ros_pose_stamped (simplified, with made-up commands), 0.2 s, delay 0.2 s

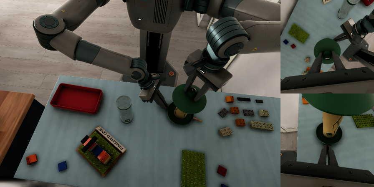R 526 169 23, 9 55 -83, 99 -16 -1, 7. L 541 253 217, 0 0 -100, -61 -79 0, 41. Camera 868 135 725, -47 -12 -87, -26 97 1
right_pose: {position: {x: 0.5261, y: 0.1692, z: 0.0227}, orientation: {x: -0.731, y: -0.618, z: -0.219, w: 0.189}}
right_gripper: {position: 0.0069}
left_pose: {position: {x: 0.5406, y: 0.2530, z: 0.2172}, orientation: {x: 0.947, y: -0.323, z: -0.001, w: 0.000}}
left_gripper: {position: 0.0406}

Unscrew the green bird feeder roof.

right_pose: {position: {x: 0.5263, y: 0.1693, z: 0.0227}, orientation: {x: -0.731, y: -0.617, z: -0.220, w: 0.189}}
right_gripper: {position: 0.0000}
left_pose: {position: {x: 0.5411, y: 0.2526, z: 0.2170}, orientation: {x: 0.961, y: -0.278, z: -0.001, w: 0.001}}
left_gripper: {position: 0.0006}
